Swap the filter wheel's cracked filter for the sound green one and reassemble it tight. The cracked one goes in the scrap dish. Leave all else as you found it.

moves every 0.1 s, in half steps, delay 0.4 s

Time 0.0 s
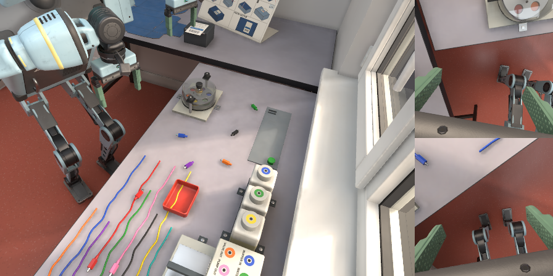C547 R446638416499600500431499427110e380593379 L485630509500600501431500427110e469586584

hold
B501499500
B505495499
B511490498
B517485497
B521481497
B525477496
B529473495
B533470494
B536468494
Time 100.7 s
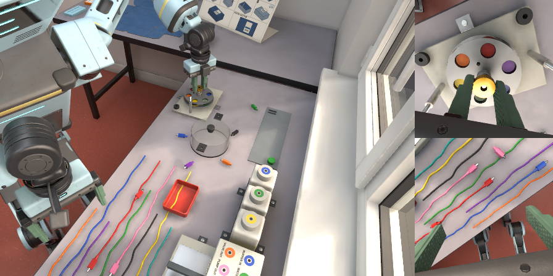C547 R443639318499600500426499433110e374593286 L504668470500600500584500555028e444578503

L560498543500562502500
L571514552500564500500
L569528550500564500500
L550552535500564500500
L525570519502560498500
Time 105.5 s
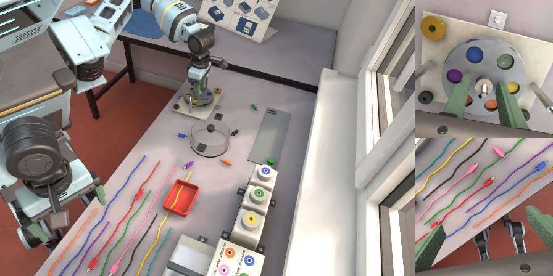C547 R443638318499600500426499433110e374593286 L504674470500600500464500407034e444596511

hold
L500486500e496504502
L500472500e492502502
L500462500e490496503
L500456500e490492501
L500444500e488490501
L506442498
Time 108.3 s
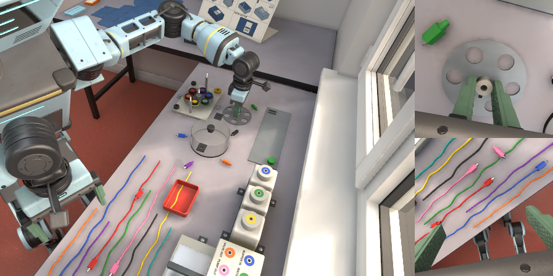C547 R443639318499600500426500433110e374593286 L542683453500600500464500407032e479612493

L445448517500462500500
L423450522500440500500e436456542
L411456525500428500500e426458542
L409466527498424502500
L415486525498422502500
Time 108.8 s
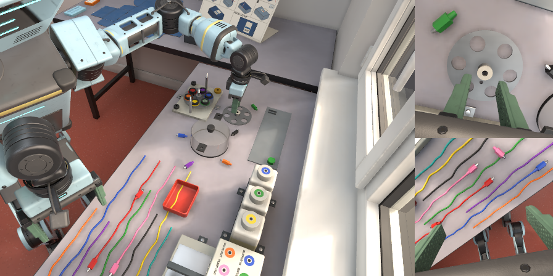C547 R443639318499600500426499433110e374593286 L537675454500600500472500404034e472606498

L429504520500424502500
L457520512500438502500
L486526505500458500500
L500520500500478500500
hold
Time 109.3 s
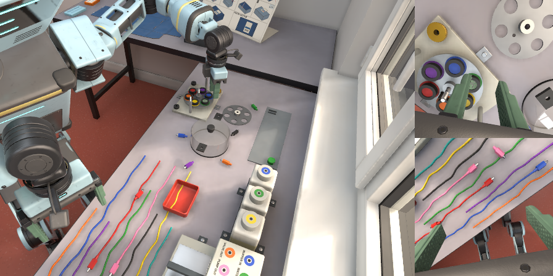C547 R443638318499600500426499433110e374593286 L514666461501600500539500408034e453594507

hold
hold
L500510500
L498522500
L498526500
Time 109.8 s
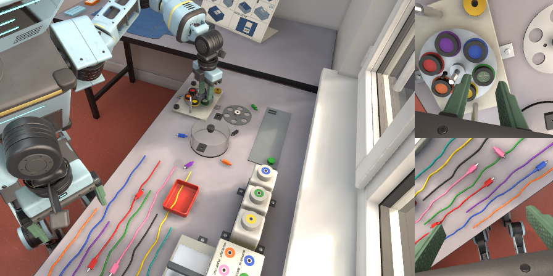C547 R443638318499600500426499433110e374593286 L511670462500600500563500422034e452593507

L500524500e506512502
L500518500
L500512500
L500508500
hold
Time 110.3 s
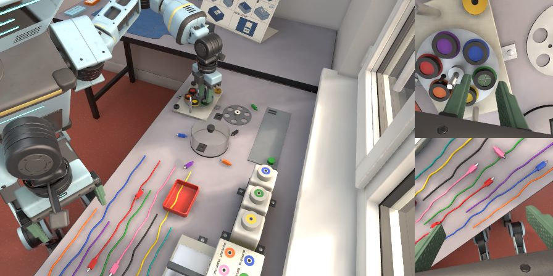C547 R443638318499600500426499433110e374593286 L510675462500600500563500422034e453594507

hold
L500500500500500500497
hold
L500500500500500500497
hold
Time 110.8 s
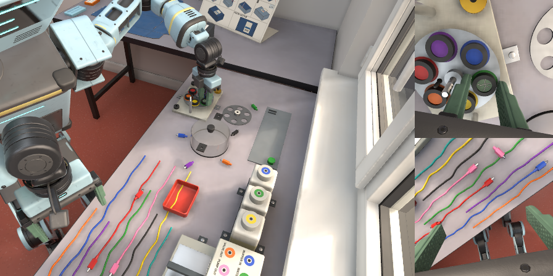C547 R443638318499600500426499433110e374593286 L510677462500600500563500422034e454595506

L500500500500500500497
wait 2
L500488500
L500474498
L500466492
L499464480500502500500
L495466452500510500500
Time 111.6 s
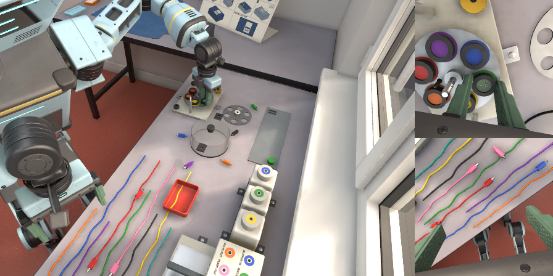C547 R443639318499600500426499433110e374593286 L510676462500600500562500422030e454595506

L494476428500518500500
L497512436500524500500
L498548458500524500500
L499558480500518500500
L500550494500512500500e516520497
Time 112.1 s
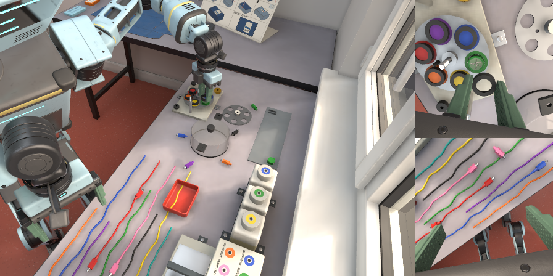C547 R443638318499600500426499433110e374593286 L510668452500600500557500418030e457594505

L500536500e508514500
L500522502498502500500
L500512500
L500504500500500500500
L500502500
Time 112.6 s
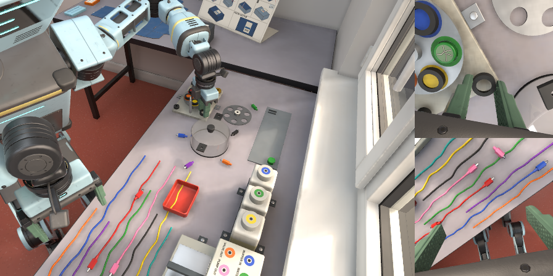C547 R443639318499600500426499433110e374593286 L509680447500600500544500410030e463599503

hold
L500502500500500500504
L500500500
L500498500
L500486500
L500474500500500500497
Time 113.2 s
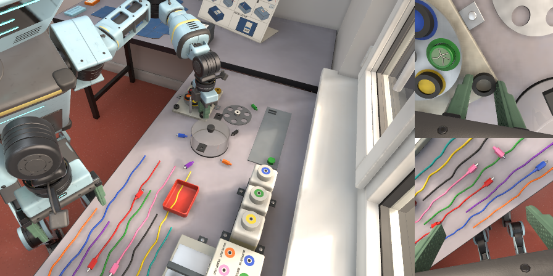C547 R443638318499600500426500433110e374593286 L509681447500600500544500410034e463599503

L500458500500498500500
L500444504500496500500
L502440528500490502500
L503448556500482502500
L504476570500478500500e453486519
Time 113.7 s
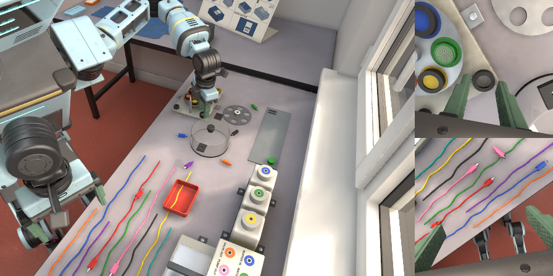C547 R443638318499600500426499433110e374593286 L509676447500600500544500410031e462598503

L504504568500478500500
L504522542500482500500
L503528512500488500500
L500520500
L500506500500498500500
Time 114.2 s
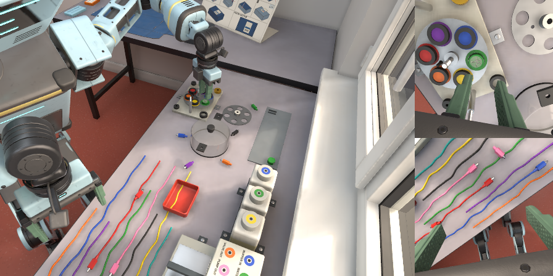C547 R443638318499600500426500433110e374593286 L510666460500600500558500418031e452594507

hold
hold
L500512498
L500524498
L500526498
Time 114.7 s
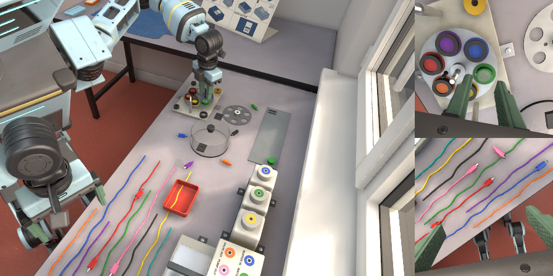C547 R443638318499600500426500433110e374593286 L510670462500600500562500422031e452594507

L500522500
L500518500
L500514500
L500508500
L500504500
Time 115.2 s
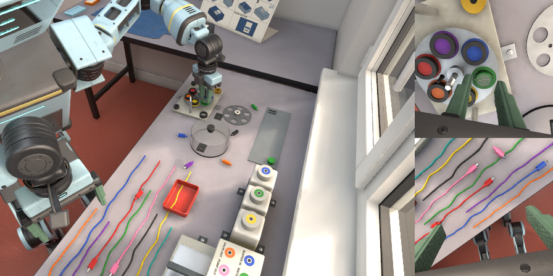C547 R443638318499600500426499433110e374593286 L510675462500600500562500422031e453594506

hold
L500500502502500500497
hold
L500500500500500500497
hold
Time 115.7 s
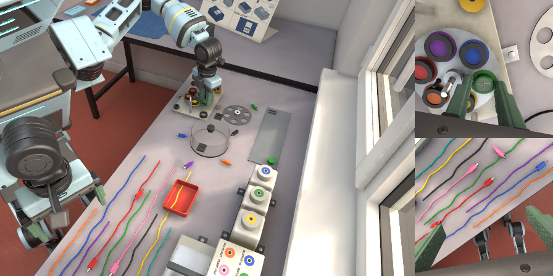C547 R443638318499600500426499433110e374593286 L510677462500600500562500422031e454595506

L500500500500500500497
hold
L500500500500500500497
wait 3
L500496500
L500490500
L500480500
L500472498
L499452490e490498505
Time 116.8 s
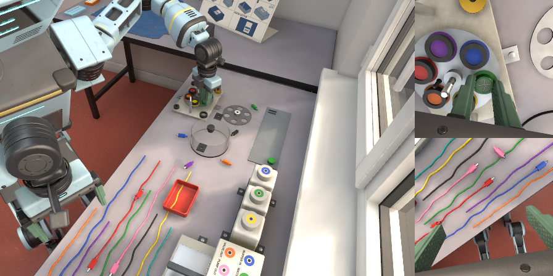C547 R443638318499600500426499433110e374593286 L510677462500600500562500422024e454595506

L495442474500502500497
L494460464
L497486476500502500497
hold
L500502502500500500497
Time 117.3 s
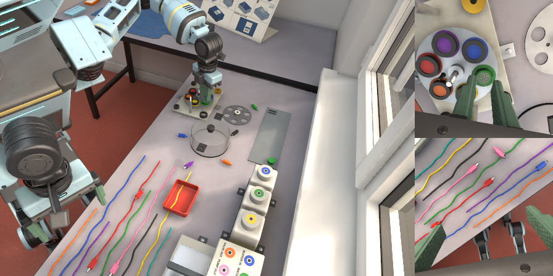C547 R443638318499600500426500433110e374593286 L510669460500600500562500422019e452594507

L500500500
L500498500500500500497
hold
L500500500500500500497
hold
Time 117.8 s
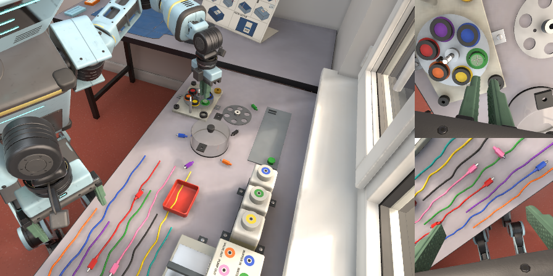C547 R443638318499600500426499433110e374593286 L510666456500600500561500421012e453594506

L500500500500500500531
L500496504
L500490508
L503502520500498500500
L506522532500496500500
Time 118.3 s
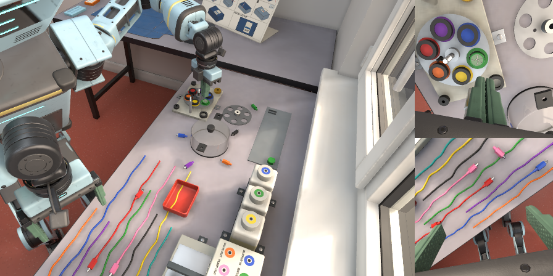C547 R443638318499600500426499433110e374593286 L510665456500600500561500421001e453593506

L506532528
L503530512
L500518502
hold
L500502500
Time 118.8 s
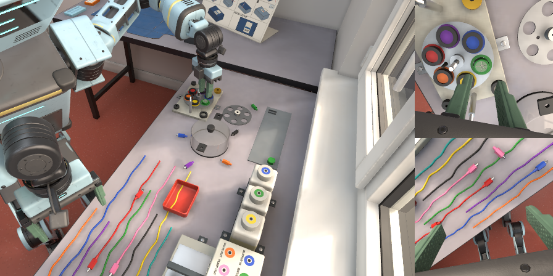C547 R443638318499600500426500433110e374593286 L510668461500600500563500422031e452593507

hold
hold
L500508500
L500518498
L500524498
L500524500500498500500
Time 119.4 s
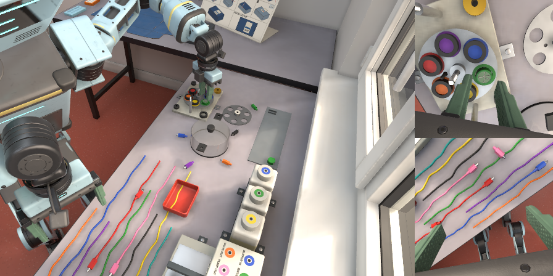C547 R443638318499600500426499433110e374593286 L511671462500600500563500422031e452593507

L498520500
L500512500
L500508500
hold
L500502500
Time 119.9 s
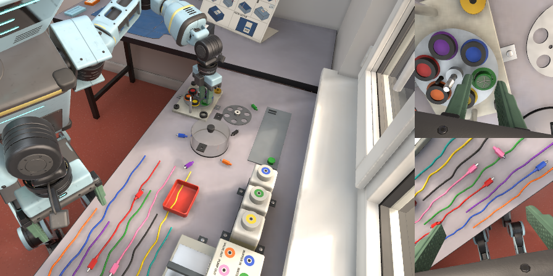C547 R443638318499600500426499433110e374593286 L511676462500600500563500423031e454594506

L500502500500500500495
hold
L500500500500500500495
hold
L500498500500500500495
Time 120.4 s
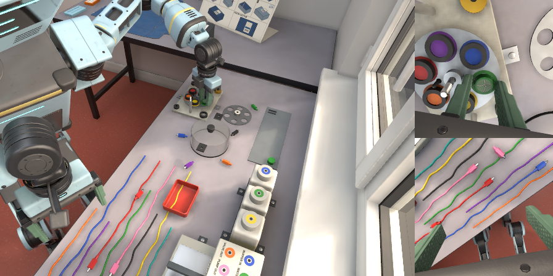C547 R443638318499600500426499433110e374593286 L511678462500600500563500423031e454594506

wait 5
L500496500
L500494500
L500492500
L500490500
L500490500
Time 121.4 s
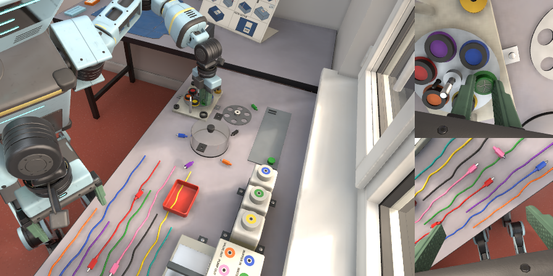C547 R443638318499600500426499433110e374593286 L511678462500600500563500423024e454594506

L500488500e496506504
L500488500
hold
hold
hold
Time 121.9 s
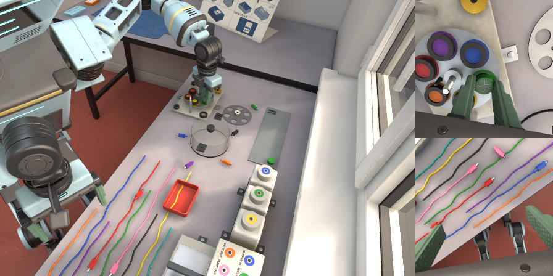C547 R443638318499600500426500433110e374593286 L511675462500600500563500423024e453594507

L500484500
L500468496
L495458476498502500500
L491456452500506500500
L490466426500510500500
L487480409500512502500
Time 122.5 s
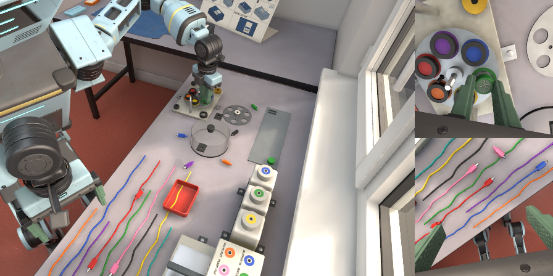C547 R443639318499600500426499433110e374593286 L511672462500600500563500423024e452594507

L487490401500518502500
L486492399500522500500e568542470
L485494401500524500500
L485494401498528500500
L484496399498528500500
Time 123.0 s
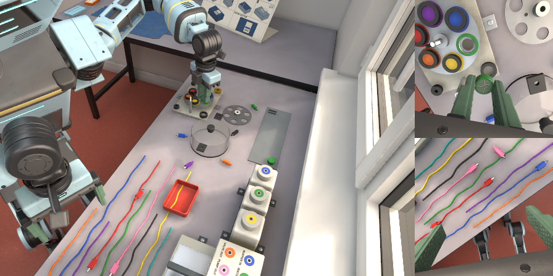C547 R443638318499600500426499433110e374593286 L508663444500600500557500418024e462596502

L486498399500528500500
L486498399500530500500
L485498401500530500500e569588402
L485500401500528500500e558576393
L484500397500528500500e550556385
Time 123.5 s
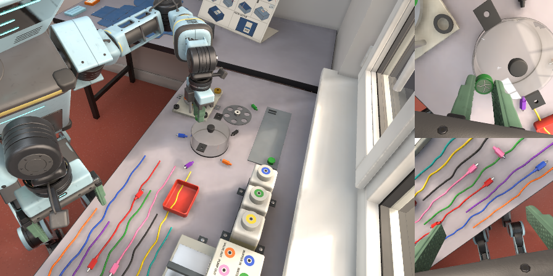C547 R443638318499600500426499433110e374593286 L503662417500600500535500406024e484614488

L482502399500530500500e538528394
L484502399500528498500e531502402
L485504401500526498500e525484406
L485506401500522500500e519476411
L487512409498518500500e512480419
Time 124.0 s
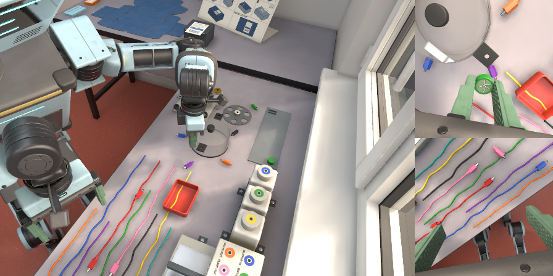C547 R443639318499600500426499433110e374593286 L499662389499600500508500400024e499632459

L488518423498514500500e504496430
L493526454498510500500
L499528484500506500500
L500518500
hold
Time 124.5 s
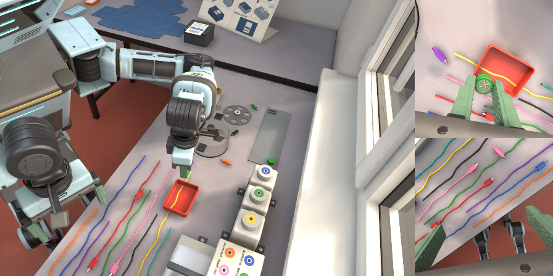C547 R443639317499600500426499433110e374593286 L495664363500600500486500401024e503628435

L500500500
hold
L500502500
L498510498
L494522496
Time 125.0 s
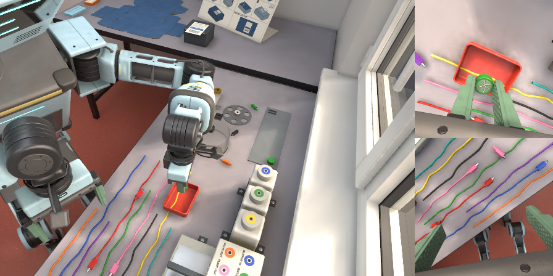C547 R443638318499600500426499433110e374593286 L495669359500600500482500402024e503630433

L494540494
L496552494
L498548498
L500536500
L500524500
L500518500
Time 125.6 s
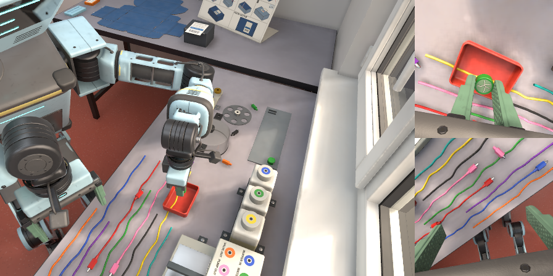C547 R443638318499600500426500433110e374593286 L494675358500600501483500402024e502634433

hold
hold
L500502500
L500502500500500500505
L500502500500500500510
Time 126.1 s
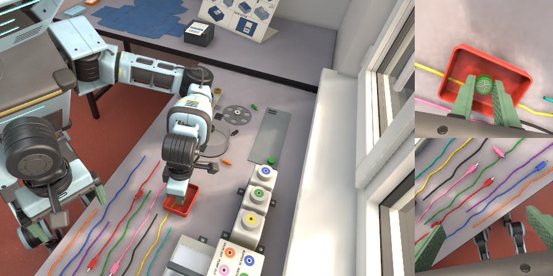C547 R443638318499600500426499433110e374593286 L493683358500600500483500402024e502636434

L500502500500500500508
L500500500
hold
L500496500
L500488500
L500476500
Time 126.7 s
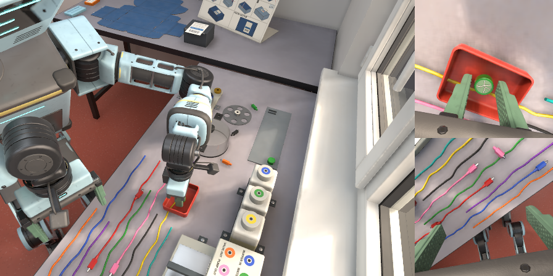C547 R443639318499600500426499433110e374593286 L493683358500600500483500402032e502636434

L500456500
L500438500e506468494
L498418500e506458492
L504408502e506444496
L529418514500502500500e505444512
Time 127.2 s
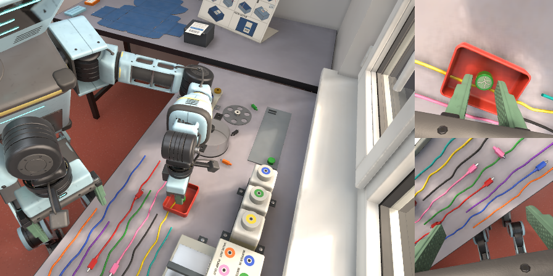C547 R443638318499600500426499433110e374593286 L494678358500600500483500402032e502635433

L556436529e504448528
L574456540500502500500e500464540
L585468545500502500500e498480538
L587474545500502500500e498488532
L589478547500502500500e497492526
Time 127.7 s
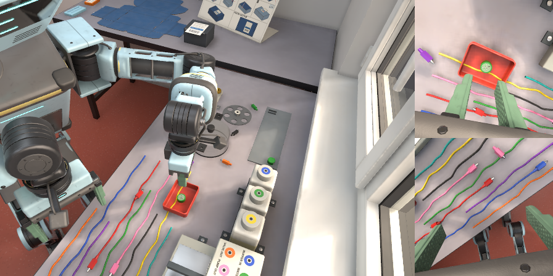C547 R443639318499600500426500433110e374593286 L500657361500600500482500402032e504621435

L591480547500504500500e497492522
L589484547e499490512
L589484547500502500500e498494508
L591484545500502498500e500490500
L589488547502504498500e500486496
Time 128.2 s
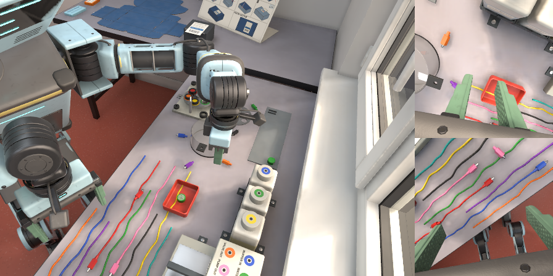C547 R443638318499600500426500433110e374593286 L524649373500600500479500402032e503617444

L591488547
L591490545500502500500
L588498543500502500500
L574520538500504498500
L556546527
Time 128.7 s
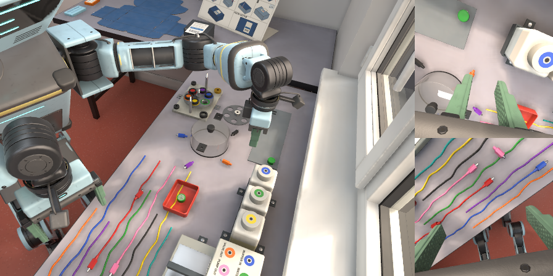C547 R443639318499600500426499433110e374593286 L549645386500600500477500403032e503614443

L533574514
L512592503500502498500
L502596500
L500586498e499530514
L500564498500502500500
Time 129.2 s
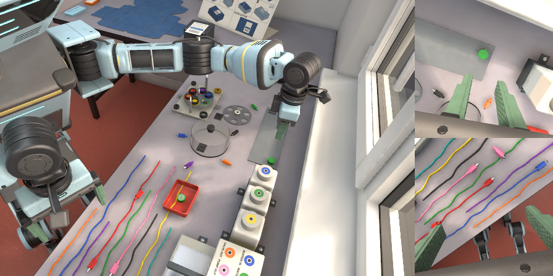C547 R443638318499600500426499433110e374593286 L566654395499600500475500403032e503615437

L500540500
L500520500
hold
hold
hold
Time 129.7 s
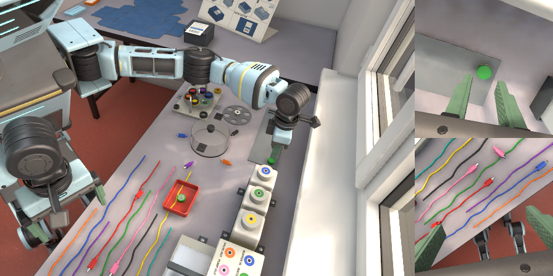C547 R443638318499600500426500433110e374593286 L566674395500600500473500404032e503623439

L500510498
L498522498
L498526498
L500522500
L500516500
L500512500
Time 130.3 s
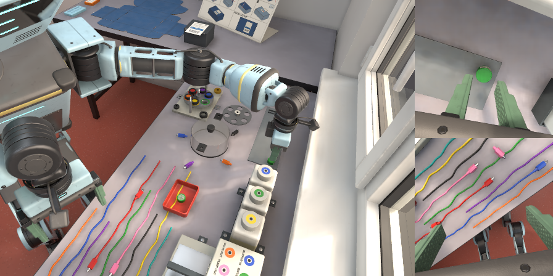C547 R443638318499600500426500433110e374593286 L566677395500600500473500404032e503625439

L500508500
L500504500
L500502500
L500500500500500500494
hold
